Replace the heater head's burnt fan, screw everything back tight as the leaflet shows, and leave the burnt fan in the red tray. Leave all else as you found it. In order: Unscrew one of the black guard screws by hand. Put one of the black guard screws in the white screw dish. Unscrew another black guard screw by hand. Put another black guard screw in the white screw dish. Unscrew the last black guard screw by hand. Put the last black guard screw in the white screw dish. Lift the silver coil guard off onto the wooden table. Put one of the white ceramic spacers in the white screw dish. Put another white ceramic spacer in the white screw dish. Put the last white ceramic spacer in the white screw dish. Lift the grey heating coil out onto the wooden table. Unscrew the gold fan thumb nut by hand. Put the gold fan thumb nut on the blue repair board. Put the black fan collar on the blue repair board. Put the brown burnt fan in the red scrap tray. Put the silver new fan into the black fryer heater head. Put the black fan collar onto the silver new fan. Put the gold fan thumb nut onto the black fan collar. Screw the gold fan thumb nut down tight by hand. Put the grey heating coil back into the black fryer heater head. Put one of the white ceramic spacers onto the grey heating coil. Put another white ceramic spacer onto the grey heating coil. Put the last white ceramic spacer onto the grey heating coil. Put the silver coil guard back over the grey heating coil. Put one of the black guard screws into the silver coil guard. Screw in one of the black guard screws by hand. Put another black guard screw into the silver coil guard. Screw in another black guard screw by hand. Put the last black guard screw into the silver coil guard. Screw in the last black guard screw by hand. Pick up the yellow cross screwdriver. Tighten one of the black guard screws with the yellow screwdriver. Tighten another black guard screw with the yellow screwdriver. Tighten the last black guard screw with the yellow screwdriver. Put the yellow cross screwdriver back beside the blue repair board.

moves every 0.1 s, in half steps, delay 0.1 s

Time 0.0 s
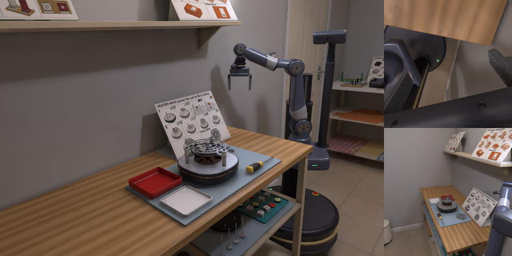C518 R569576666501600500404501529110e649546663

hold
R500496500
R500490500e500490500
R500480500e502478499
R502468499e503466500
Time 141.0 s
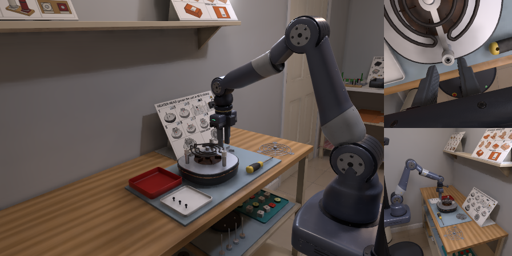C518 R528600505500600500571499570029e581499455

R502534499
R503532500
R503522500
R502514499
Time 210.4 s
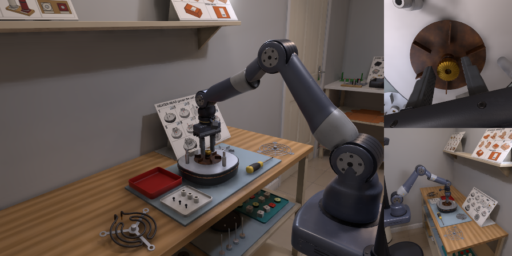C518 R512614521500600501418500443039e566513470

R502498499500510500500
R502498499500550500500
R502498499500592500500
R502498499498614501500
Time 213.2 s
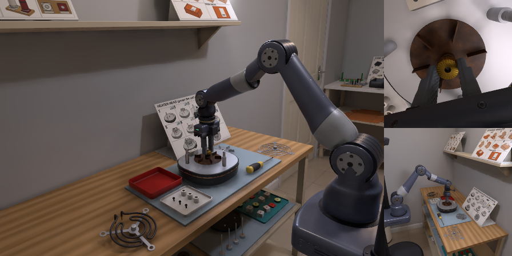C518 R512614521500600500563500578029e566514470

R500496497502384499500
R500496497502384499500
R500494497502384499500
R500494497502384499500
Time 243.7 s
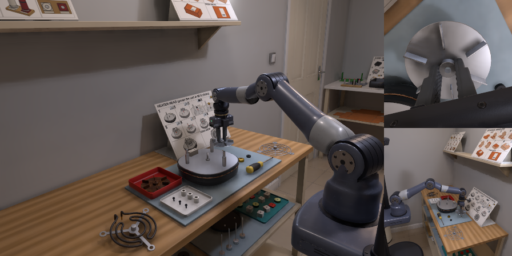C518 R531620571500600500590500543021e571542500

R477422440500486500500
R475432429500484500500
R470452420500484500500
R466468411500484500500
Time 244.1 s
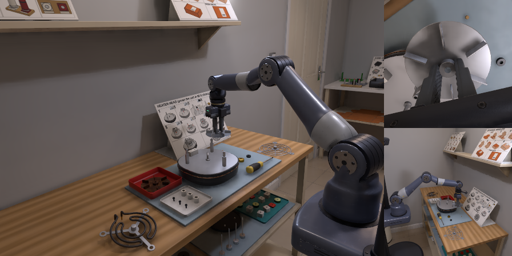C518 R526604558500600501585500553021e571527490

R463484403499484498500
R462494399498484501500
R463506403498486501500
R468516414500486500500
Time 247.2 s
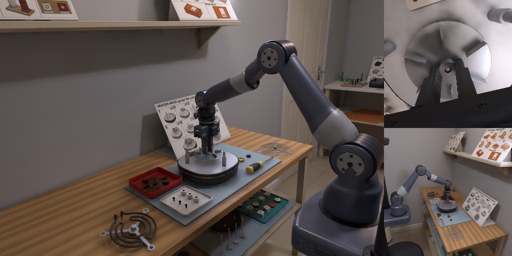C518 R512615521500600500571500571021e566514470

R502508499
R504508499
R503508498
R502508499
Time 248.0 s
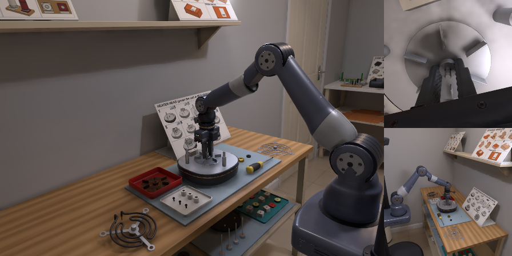C518 R512620521500600500571500571021e564516472

R502498499
hold
hold
hold
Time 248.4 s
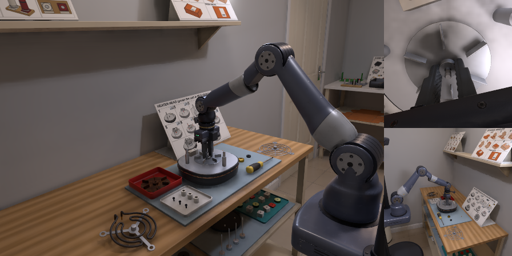C518 R512620521500600500571500571021e564516472

hold
hold
R503498500500500500513
hold
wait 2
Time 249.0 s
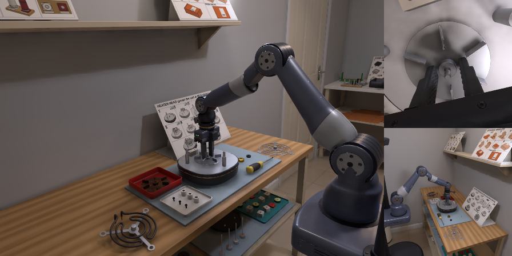C518 R512620521500600500571500571034e564516472

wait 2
R502492499
R502484499
R502474499
R504464499
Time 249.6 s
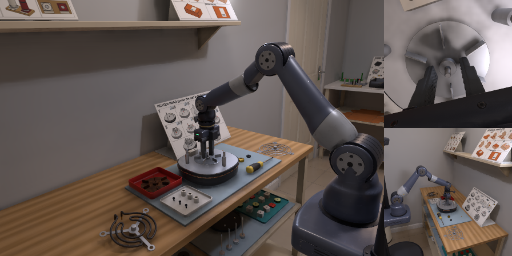C518 R512618521500600500571500571034e565515471

R511458504
R518460511500500500497
R533472520
R548486531
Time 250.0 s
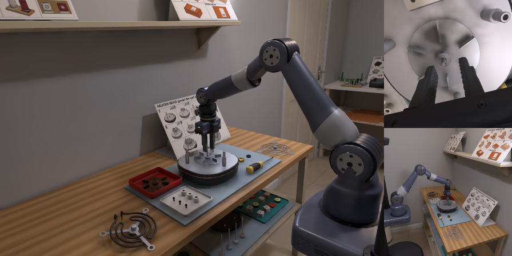C518 R514610522500600500571500571031e568512470

R565502544
R576514551
R582524553500502500500
R584528555
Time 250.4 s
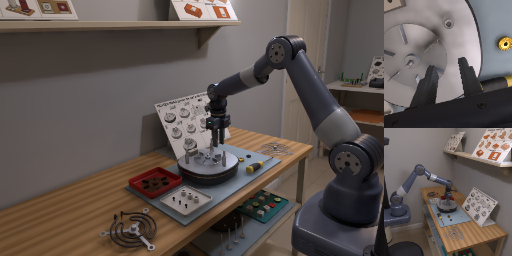C518 R527610532500600500571500571031e574511473

R584530555
R584530555
R580530553
R577530553
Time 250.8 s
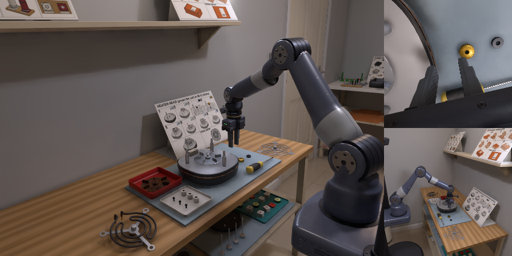C518 R545617544500600500571500570031e580513481

R568528544
R556522535
R539516526
R525510516
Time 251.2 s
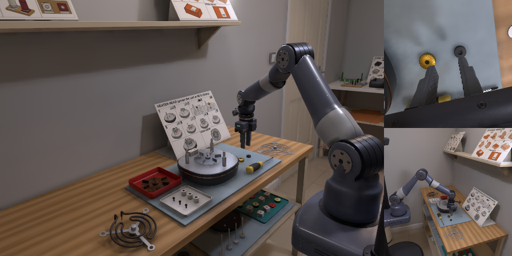C518 R559623554500600500571500570031e586518489

R513504508
hold
R500498497
hold
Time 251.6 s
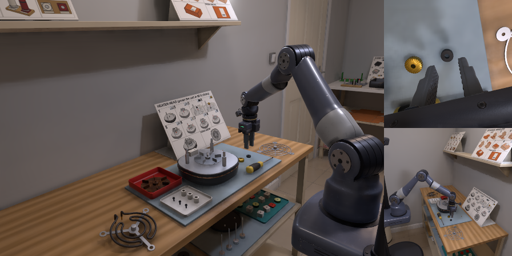C518 R563625557500600500571500570031e587519490

hold
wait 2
R499498498
hold
R500500497
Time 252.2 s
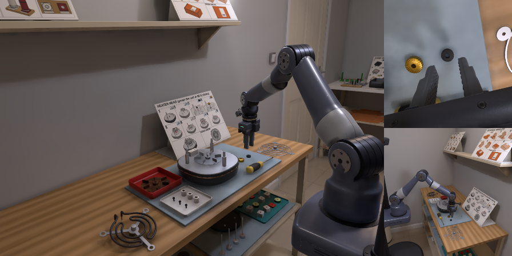C518 R562625556500600500571500570031e587519490

hold
hold
R502504499
R502514499
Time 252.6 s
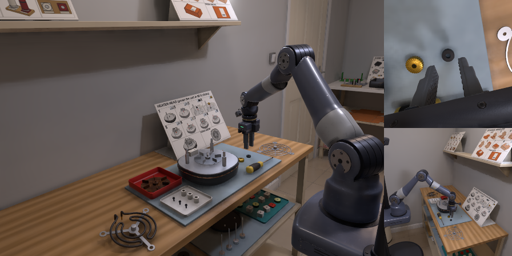C518 R562625556500600500571500570031e587519490

R502526499
R502534499
R500538497
R500534497
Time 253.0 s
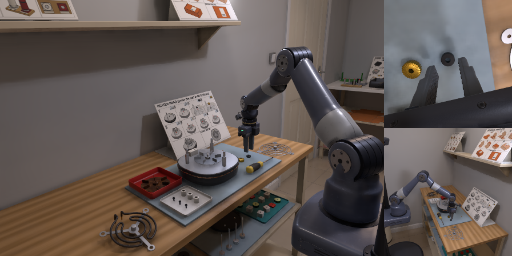C518 R562630556500600500571500570031e587521492

R502526499
R502516499
hold
hold
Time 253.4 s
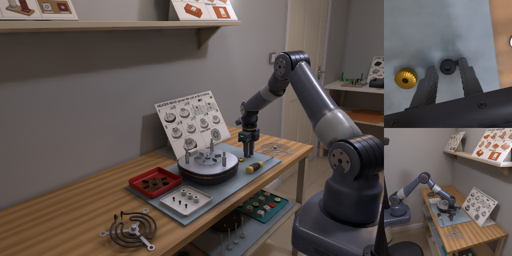C518 R562636556500600500571500570031e586524495

R502498499500500500469
hold
hold
hold
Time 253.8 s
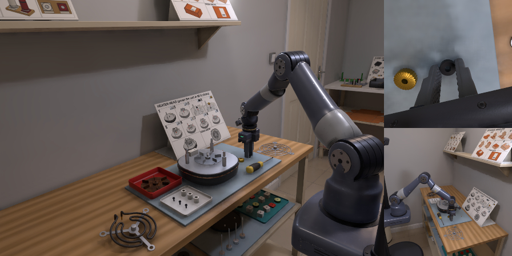C518 R562637556500600500571500570021e586524495

hold
hold
R499492498
R499484498
R495472494
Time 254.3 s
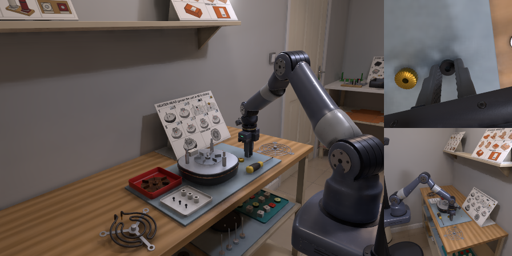C518 R562636556500600500571500570021e586524494

R487462490
R473452480
R460448470
R443448458
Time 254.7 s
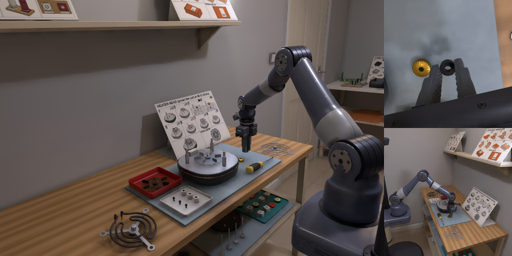C518 R558627553500600500571500570021e585520490

R431450451
R422454446
R419458441498500501500
R419464441
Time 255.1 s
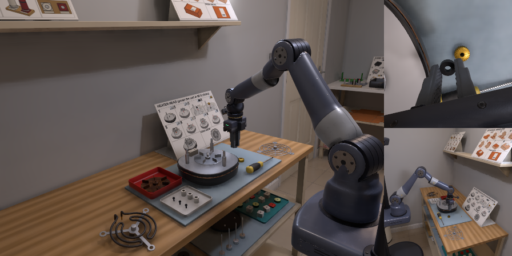C518 R542617542500600500571500570021e580514481

R417466442
R416474441
R420480443
R430488450
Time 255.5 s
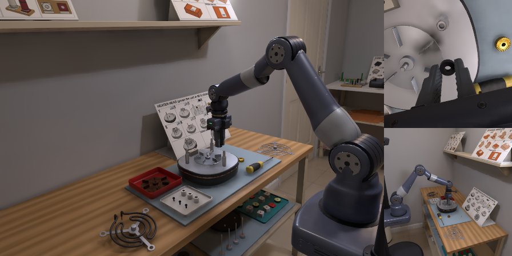C518 R524610529500600500571500570021e573511474

R446494461
R462500473
R478502484
R491502492
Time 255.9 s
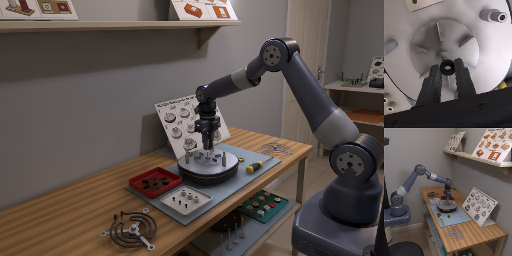C518 R512610522500600500571500570021e567512470

R500500497
hold
hold
hold
hold
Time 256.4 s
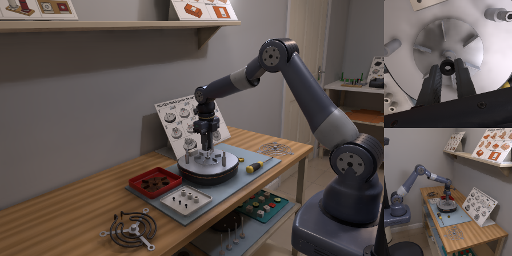C518 R512610521500600500571500570021e567513469

R503498500
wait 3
R504500499
R504504499
R503506498
R502508499
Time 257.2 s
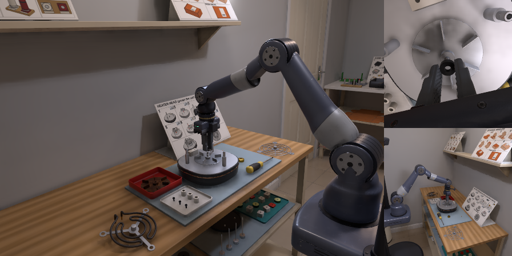C518 R512611521500600500571500570021e567513470

R502508499
R502510499
R502510499
R502510499
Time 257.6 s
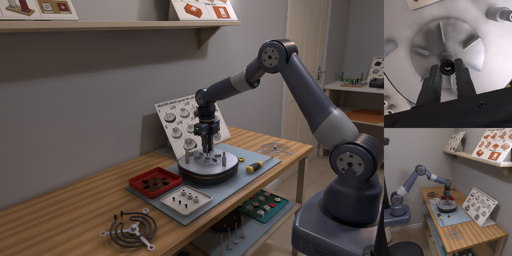C518 R512613521500600500571500570021e566513470

R503508500
R503508500
R502510499
R502510499
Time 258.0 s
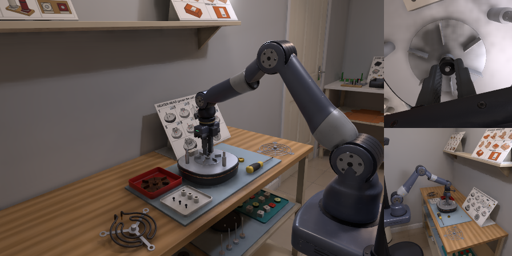C518 R512615521500600500571500570021e566514471

R502510499
R502510499
R502508499
R502498499
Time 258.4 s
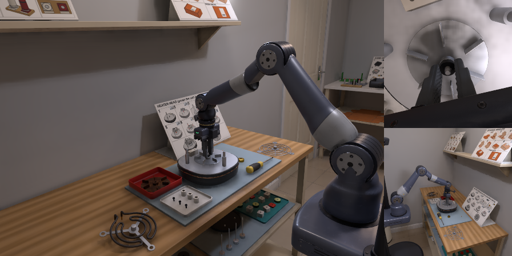C518 R512617521500600500571500570021e565515471

hold
hold
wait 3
R503498500500500500511
hold
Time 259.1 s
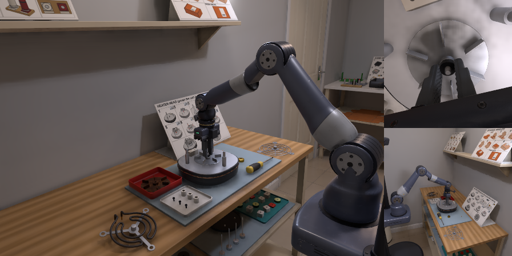C518 R512617521500600500571500570021e565515471

hold
hold
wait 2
R503494498
R503486498
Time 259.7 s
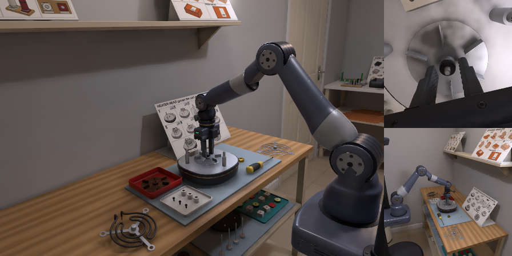C518 R512617521500600500571500570032e565515471

R502474499
R504466502
R515466506
R525470514500498500508
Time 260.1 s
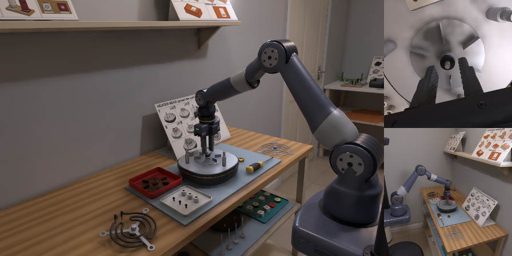C518 R512612521500600500571500570032e566513470

R541480524
R556494531
R570508540
R579518546
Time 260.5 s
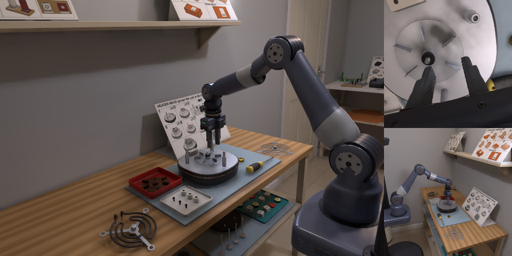C518 R521608526500600500571500571040e571511471

R580524547
R579528546
R576532545
R570536540
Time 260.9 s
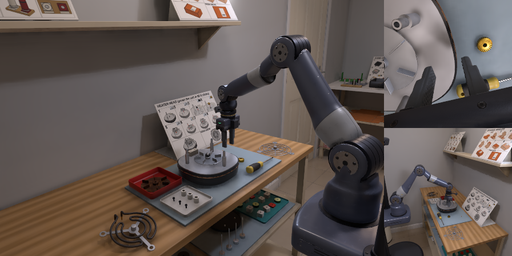C518 R538614537500600499571501571040e578511477

R557536532
R542532523
R528526514
R515520506503498500500
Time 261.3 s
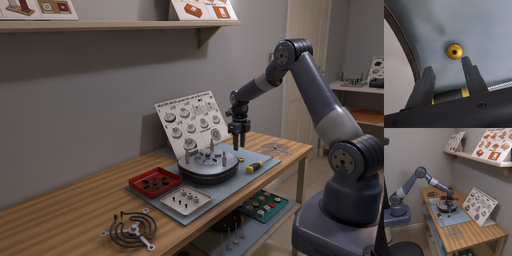C518 R550621544500600499571501571040e582514483

hold
R502502499500500500500
hold
hold
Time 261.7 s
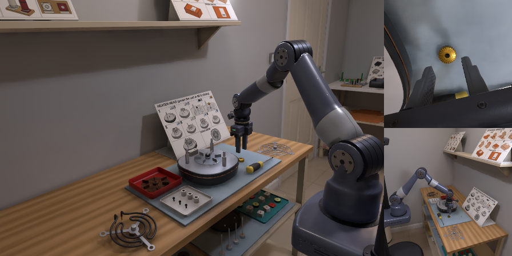C518 R552624545500600500570500571040e583515484

hold
R502498499
R502502499
R502508499
R500520500
R499532498
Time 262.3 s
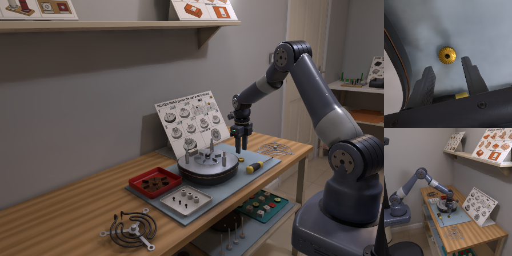C518 R552625545500600500570500571040e582516485

R499536498
R500536500
R502530499
R502520499
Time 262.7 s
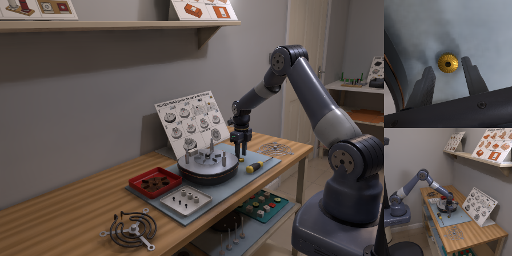C518 R551633546500600500570500571040e581519488

R502510499
hold
hold
R502498499500500500460
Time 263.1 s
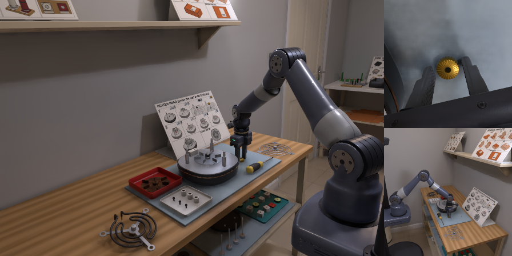C518 R551636546500600500570500571040e580521489

hold
hold
hold
hold
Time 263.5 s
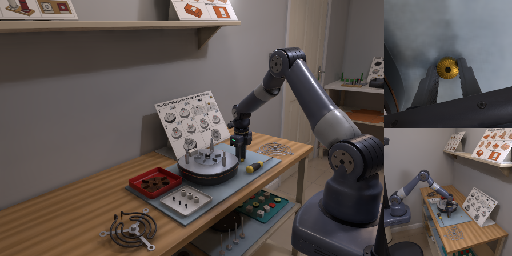C518 R551636546500600500570500571029e580521489

hold
R502492499
R502484499
R500472497500494500500
R498462497500484500500
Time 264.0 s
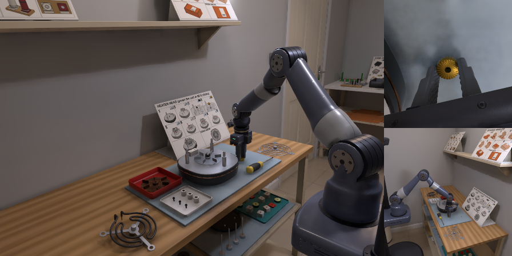C518 R551634546500600500570500572028e580520489

R495452496502466499500
R492444493502448499500
R483446488500430500500
R474450482500414500500
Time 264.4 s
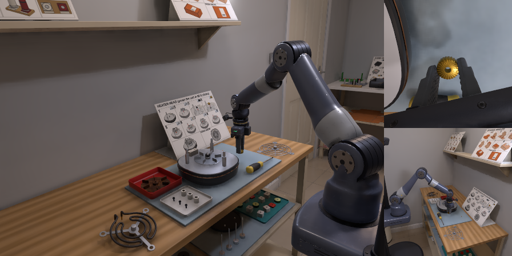C518 R550623545500600500544500590028e582515484

R464460475500404500500
R457468472499400498500
R450472470499396498500
R448476467500398500500
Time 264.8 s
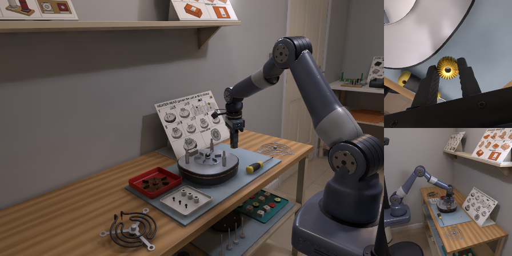C518 R541615539500600500472500596028e580512479

R446480465501398502500
R446480465500398500500
R445480466500398500500
R445482466500398500500
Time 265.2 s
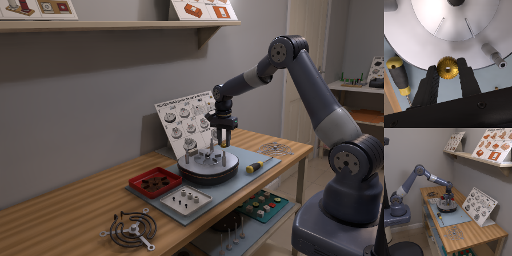C518 R529611532500600500413500548028e575511474

R446486465500400500500
R448490467501402502500
R456494471501414502500
R465496476500430500500
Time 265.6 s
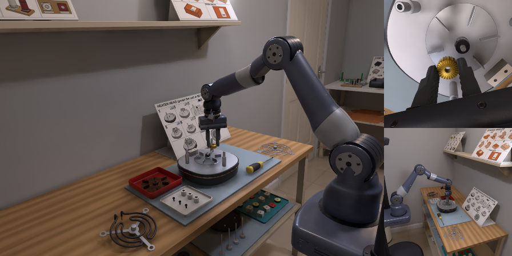C518 R517608525500600500403500476028e570511471

R475496484500452500500
R484498489500470500500
R492498493500484500500
hold
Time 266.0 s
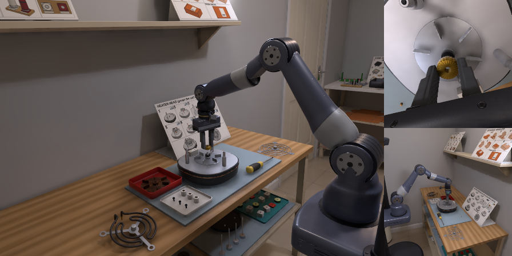C518 R512608521500600500416500446028e567512469

hold
hold
R503500500
R504502499
R504506499
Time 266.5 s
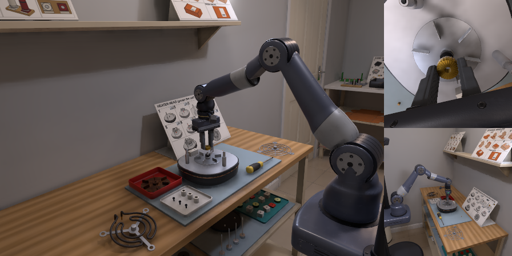C518 R511608521500600500417500445028e567512469

R504506499
R504508499
R504508499
R502508499
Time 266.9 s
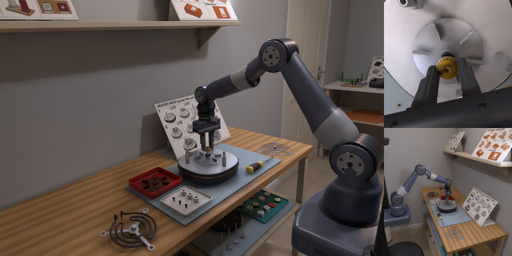C518 R512610521500600500416500445028e567513470

R502508499
R502508499
R502508499
R502508499
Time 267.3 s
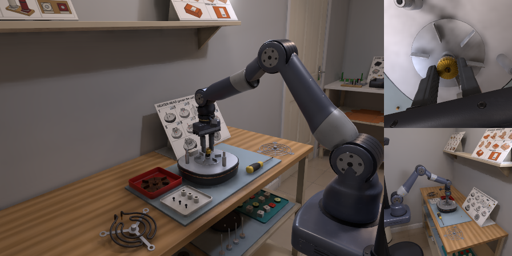C518 R512613521500600500416500445028e566513470

R502508499
R502508499
R502512499
R502498499
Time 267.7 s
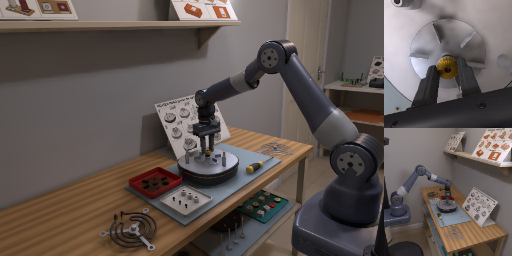C518 R512613521500600500416500445028e566514470

hold
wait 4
R502500499
R502502499500508500500
R503502498500548500500
